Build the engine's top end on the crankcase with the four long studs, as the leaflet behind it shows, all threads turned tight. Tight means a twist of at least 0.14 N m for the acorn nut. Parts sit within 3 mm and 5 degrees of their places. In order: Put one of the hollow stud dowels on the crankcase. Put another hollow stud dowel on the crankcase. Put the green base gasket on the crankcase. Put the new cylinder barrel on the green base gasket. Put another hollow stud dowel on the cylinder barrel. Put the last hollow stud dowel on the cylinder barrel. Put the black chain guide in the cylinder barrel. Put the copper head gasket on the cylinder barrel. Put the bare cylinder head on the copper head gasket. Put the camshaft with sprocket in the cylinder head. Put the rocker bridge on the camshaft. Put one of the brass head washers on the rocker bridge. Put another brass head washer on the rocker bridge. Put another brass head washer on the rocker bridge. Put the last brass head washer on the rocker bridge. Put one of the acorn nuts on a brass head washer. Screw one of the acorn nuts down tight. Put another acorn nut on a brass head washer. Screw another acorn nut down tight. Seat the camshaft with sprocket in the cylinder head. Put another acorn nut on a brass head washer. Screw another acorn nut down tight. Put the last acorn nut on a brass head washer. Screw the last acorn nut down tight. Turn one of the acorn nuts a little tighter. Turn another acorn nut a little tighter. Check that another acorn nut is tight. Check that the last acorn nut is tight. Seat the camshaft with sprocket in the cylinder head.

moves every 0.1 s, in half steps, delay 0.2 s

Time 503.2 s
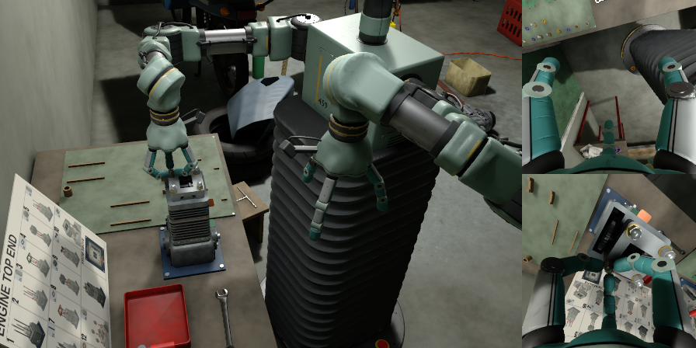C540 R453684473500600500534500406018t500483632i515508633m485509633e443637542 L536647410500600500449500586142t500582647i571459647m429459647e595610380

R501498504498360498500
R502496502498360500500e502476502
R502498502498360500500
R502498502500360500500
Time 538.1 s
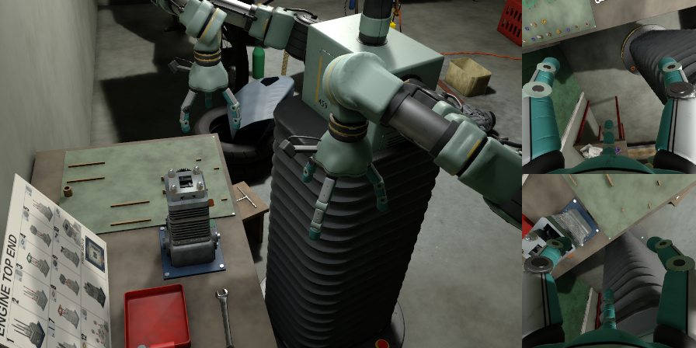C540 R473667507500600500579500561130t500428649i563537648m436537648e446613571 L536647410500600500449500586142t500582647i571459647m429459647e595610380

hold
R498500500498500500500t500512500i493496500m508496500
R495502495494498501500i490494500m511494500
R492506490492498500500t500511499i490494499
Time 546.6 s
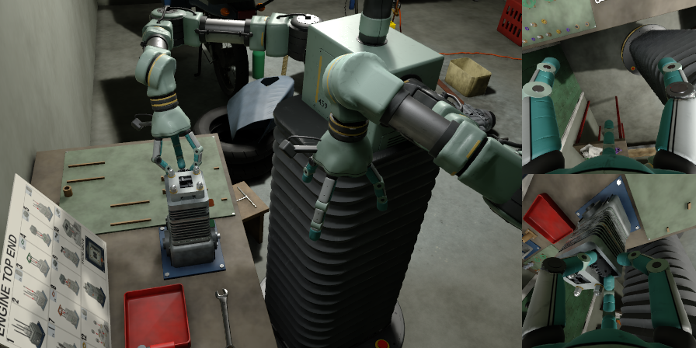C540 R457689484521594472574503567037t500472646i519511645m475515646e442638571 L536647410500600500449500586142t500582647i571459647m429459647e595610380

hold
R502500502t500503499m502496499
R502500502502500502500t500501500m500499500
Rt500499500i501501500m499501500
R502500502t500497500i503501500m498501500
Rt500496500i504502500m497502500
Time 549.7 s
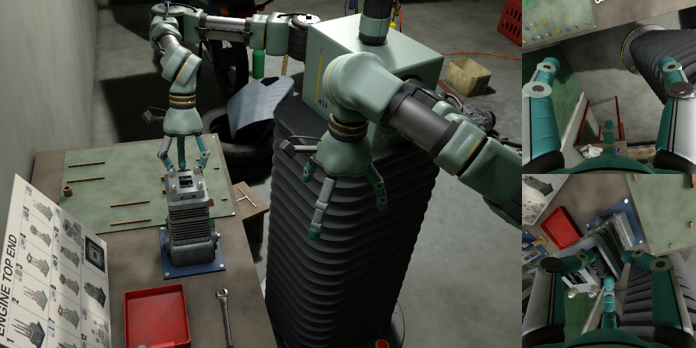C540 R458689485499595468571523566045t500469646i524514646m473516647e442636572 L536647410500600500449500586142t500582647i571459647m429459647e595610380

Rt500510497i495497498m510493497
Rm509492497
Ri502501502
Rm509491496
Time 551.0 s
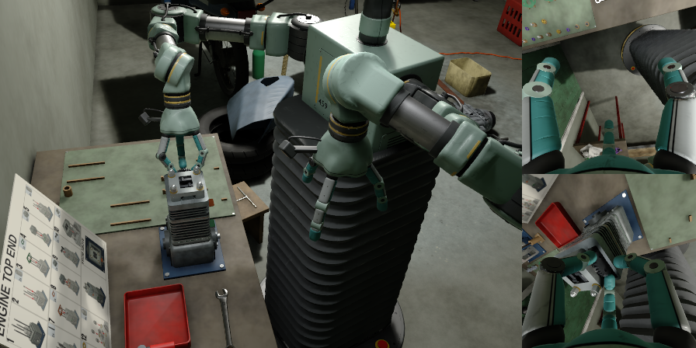C540 R458689484507595470573516566032t500471646i514508643m477514646e442636572 L536647410500600500449500586142t500582647i571459647m429459647e595610380

R502502502504500489500m507491496
hold
hold
Rt500504499i505503502m501494499
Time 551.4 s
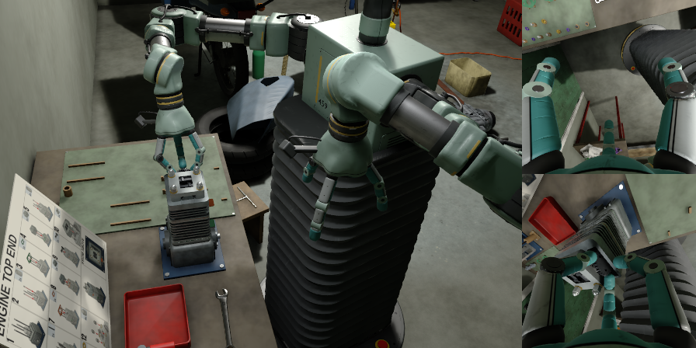C540 R458688484515595471574508566032t500471646i513508642m477514646e442637571 L536647410500600500449500586142t500582647i571459647m429459647e595610380

hold
hold
R501502504501498496500
R502502502501498492500
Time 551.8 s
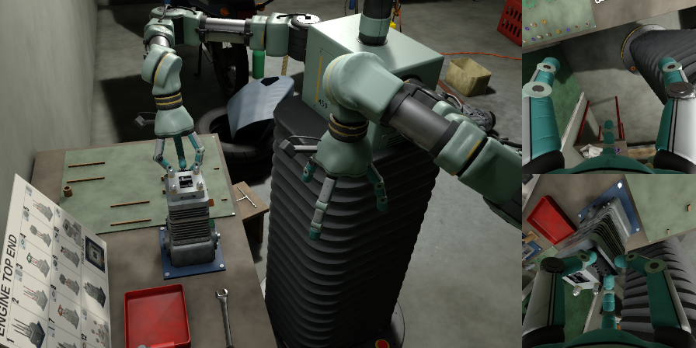C540 R458688484517595472574507566034t500471646i516510644m477513646e442637571 L536647410500600500449500586142t500582647i571459647m429459647e595610380

R500504502502500490500
R502504502504500491500
R502504502503500493500
hold
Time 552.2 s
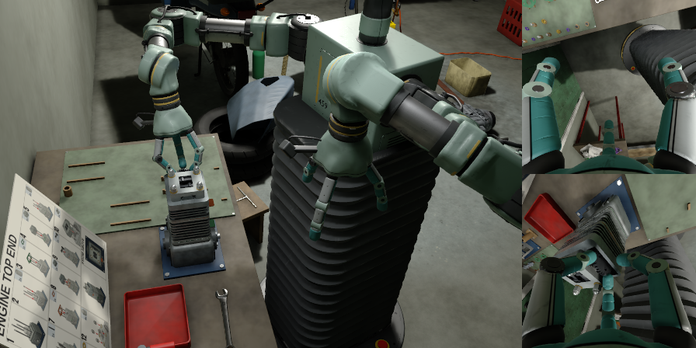C540 R458688484520594472574504567036t500471646i518511644m476512646e442638571 L536647410500600500448500586142t500582647i571459647m429459647e595610380

Rm503497499
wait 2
R502504502502500498500
R500504502503500494500
R498504502503500493500
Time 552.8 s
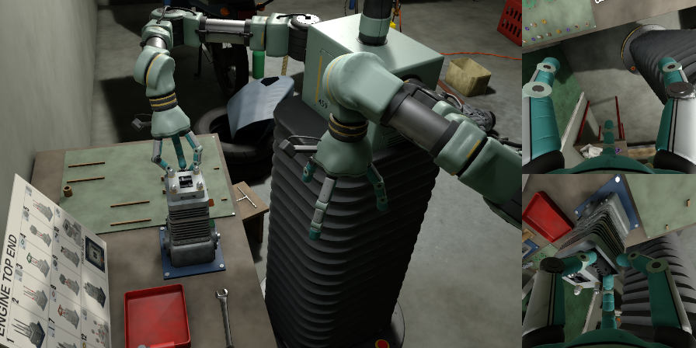C540 R458688484523594473574501567035t500471646i518511644m476512646e442638571 L536647410500600500449500586142t500582647i571459647m429459647e595610380

R496504501502500490500
R496504501502500488500
R496506501503500486500
R498504502504500489500
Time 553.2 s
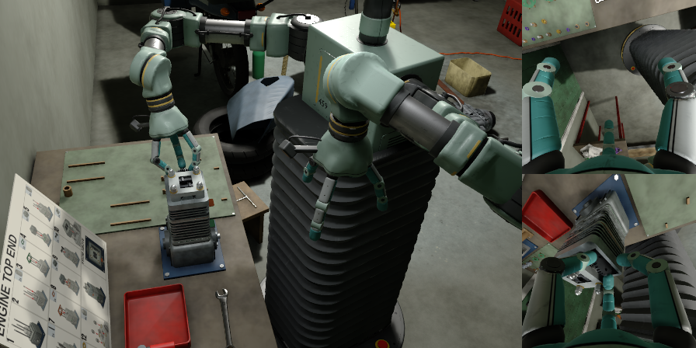C540 R457688484526593474574498567035t500471645i518511644m477513646e442639570 L536647410500600500449500586142t500582647i571459647m429459647e595610380

R499504504504500491500
R500504502
Rm506497498
Rt500504500i498498500m509497498
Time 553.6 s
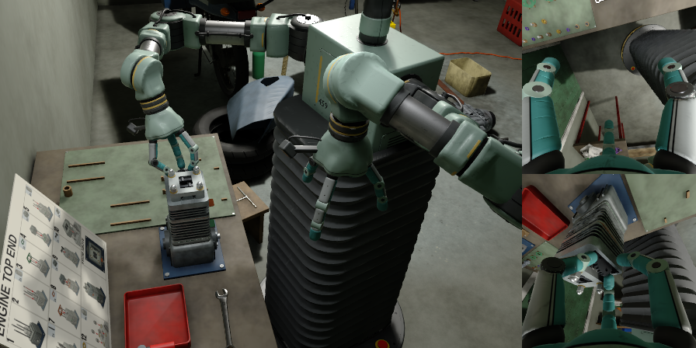C540 R457688484533591476574491567035t500472645i518511644m476513646e442639569 L536647410500600500449500586142t500582647i571459647m429459647e595610380

Ri498498499m509497497
Rt500504500i496497499m509495497
Rt500506498i495497498m510494496
Rm510494496
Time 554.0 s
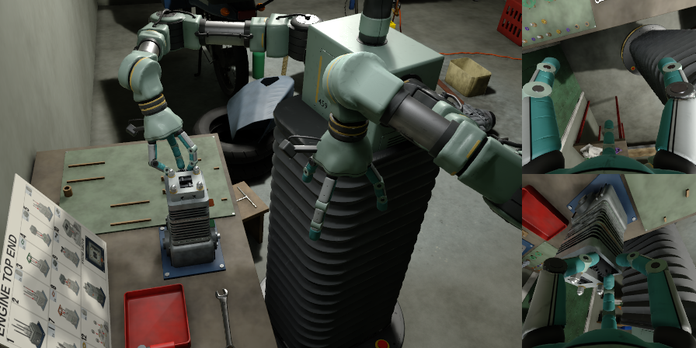C540 R457689484534591476574490567031t500475645i517510644m477513646e442640569 L536647410500600500449500586142t500582647i571459647m429459647e595610380

Rt500504499i499500500m508495497
R501498504500500502500t500501499i504503501m505496498
R503494505499500504500t500495501i512507503m498500500
R506492503498500512500t500491501i516509503m493503500
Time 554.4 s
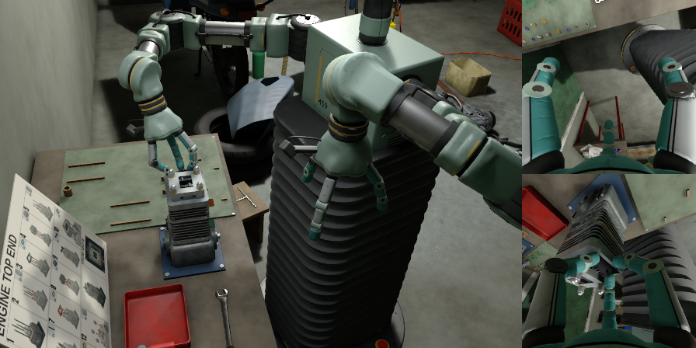C540 R457689484534591476574490567028t500476645i513507643m478514646e442640569 L536647410500600500449500586142t500582647i571459647m429459647e595610380

R508492501496500522500t500491501m492504500
R510494502494500529500t500493501
R509496504491500535500t500496501
R511498504491500535500t500499500m499500500
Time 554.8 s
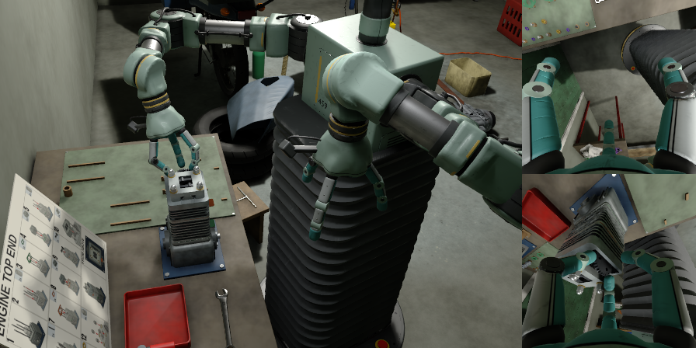C540 R457688484528593475574496567046t500469646i526515646m473516646e442638570 L536647410500600500449500586142t500582647i571459647m429459647e595610380

R509498506492500533500i501500501
R507498503493500525500
R506498503497500516500
R504500503499500508500
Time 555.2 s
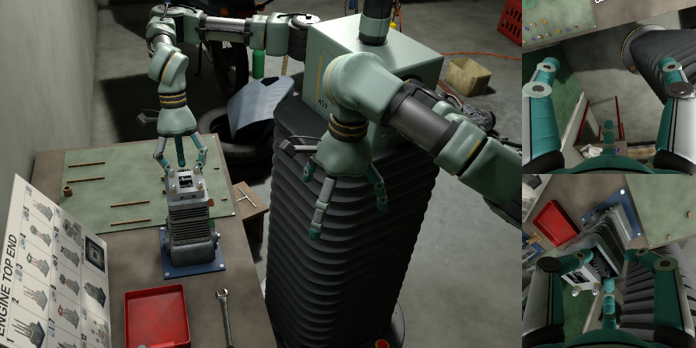C540 R458688484508595470573515566053t500465647i530517646m470518646e442636572 L536647410500600500448500586142t500582647i571459647m429459647e595610380

hold
hold
hold
R504500503499500508500
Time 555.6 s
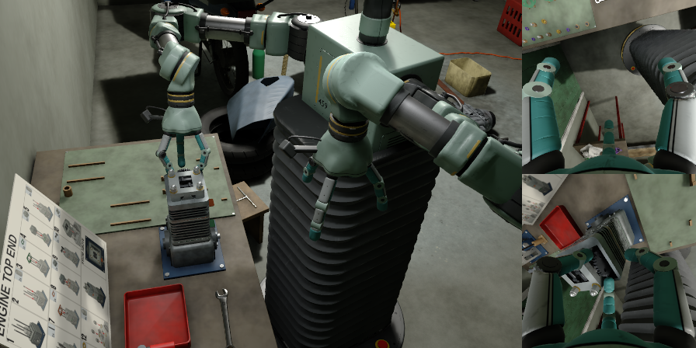C540 R458688485501595468572522566054t500465646i530517647m470517646e442635572 L536647410500600500449500586142t500582647i571459647m429459647e595610380

R506502503497500516500
R506504503497500518500
R504504501495500513500
R502504502
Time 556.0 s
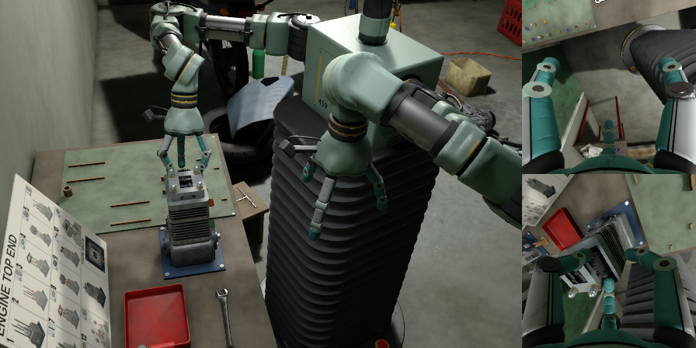C540 R458689485495594467570526566054t500465646i530517647m470517646e442635572 L536647410500600500449500586142t500582647i571459647m429459647e595610380

R502502502
hold
hold
hold
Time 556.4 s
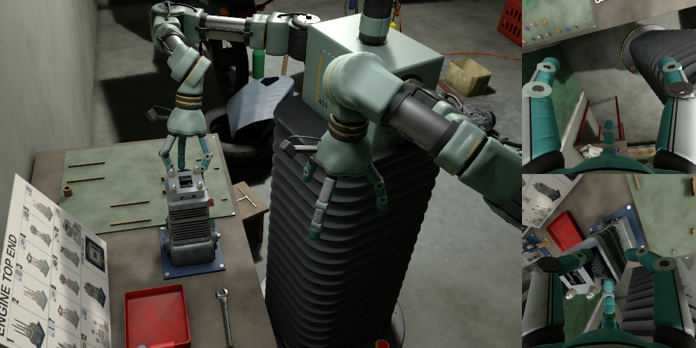C540 R459690485491594466569530565053t500465646i530517647m470517646e442636572 L536647410500600500449500586142t500582647i571459647m429459647e595610380

Rt500504500i496498499m503498500
Ri495497499
Rt500504501i496498500m503498501
Rt500501500i498499500m502499500
Rt500506498i493496498m508495498
R502500502t500511495i487493494m514492494
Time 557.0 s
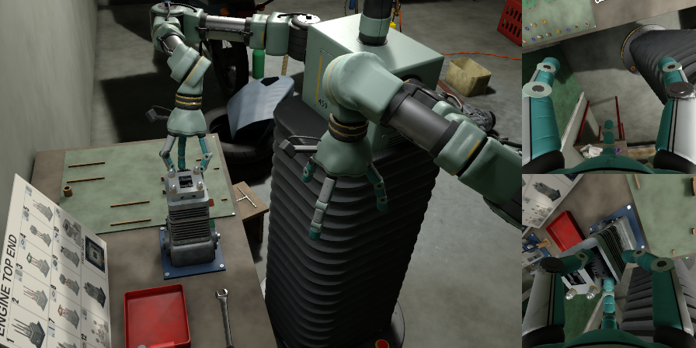C540 R459690485491594466569530565047t500468647i526515646m472516647e442636572 L536647410500600500449500586142t500582647i571459647m429459647e595610380

Rt500513495i486492493m516491493
Rt500514495i488494495m516489493
Rt500513496i494497498m514488494
R501500504502500498500i498499500
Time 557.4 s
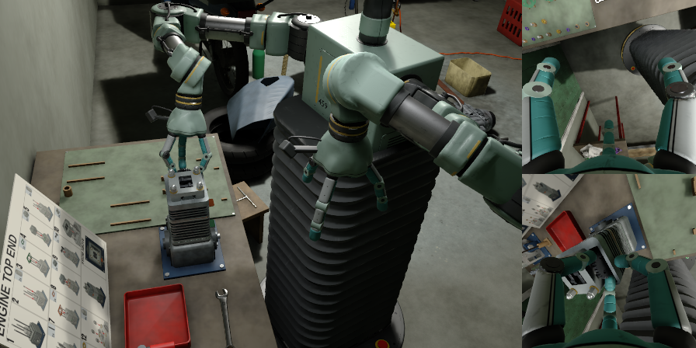C540 R459690484491594466569531565034t500470645i514508641m476517645e442636572 L536647410500600500448500586142t500582647i571459647m429459647e595610380

R501498504503498496500m513487494
R501498504504498491500t500511497i501500501m512487495
R501498504505500485500t500510498i503501502m510488496
R501500504506500481500t500509497i504502502m508489496
